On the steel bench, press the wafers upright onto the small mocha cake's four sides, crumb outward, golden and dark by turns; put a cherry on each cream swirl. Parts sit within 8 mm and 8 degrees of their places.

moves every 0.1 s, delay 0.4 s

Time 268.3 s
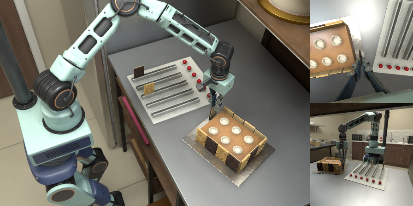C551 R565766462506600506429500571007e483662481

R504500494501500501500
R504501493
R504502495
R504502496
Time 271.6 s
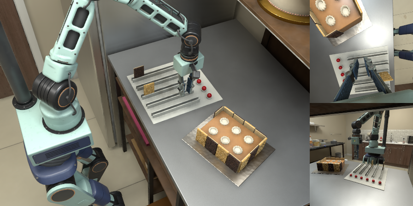C551 R533758475499600501417500444022e461641475

R465504518500458503500
R468504516501462503500
R473503514501466503500
R478502511501471503500
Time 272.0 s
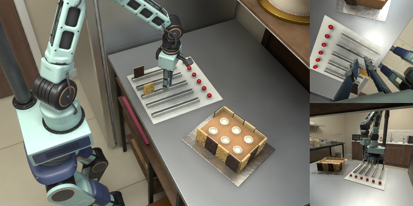C551 R515759484496600499471498404022e452635470

R483502508501478502500
R491502505501488501500
hold
R500500500500500501500
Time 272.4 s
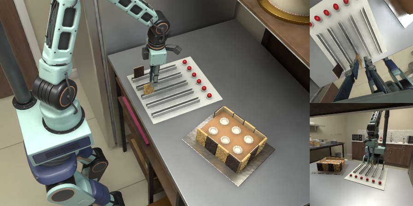C551 R502760491493600497526499403022e448632466

hold
hold
R500511501
R500521501499500501500
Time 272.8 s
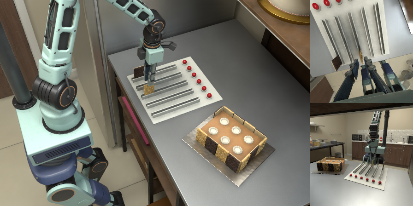C551 R499761493493600497541500409022e447631466

R500520501
R500511500
hold
Re498501503
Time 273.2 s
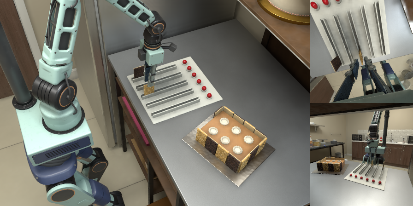C551 R499764493492600496540500408022e448632467

hold
R500500500500500500486
R500500500
hold
